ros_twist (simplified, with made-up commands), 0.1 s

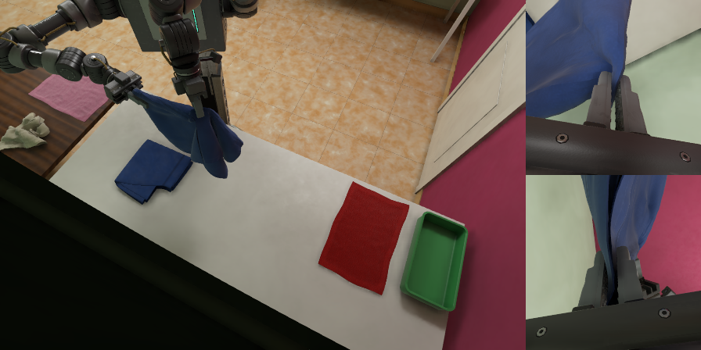R 530 -42 557, 57 81 -14, -82 55 -16, 9. L 619 141 619, 22 5 -97, 88 42 22, 6. Base. Camera 1158 307 1272, -45 2 -89, 2 100 1

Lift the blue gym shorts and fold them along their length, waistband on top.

right_twist: {linear: {x: 0.002, y: -0.012, z: 0.046}, angular: {x: -0.27, y: 0.35, z: 0.07}}
right_gripper: {position: 0.005}
left_twist: {linear: {x: 0.002, y: -0.001, z: -0.037}, angular: {x: 0.00, y: 0.00, z: 0.00}}
left_gripper: {position: 0.005}
cmd_vel: {linear: {x: 0.000, y: 0.000}, angular: {z: 0.00}}
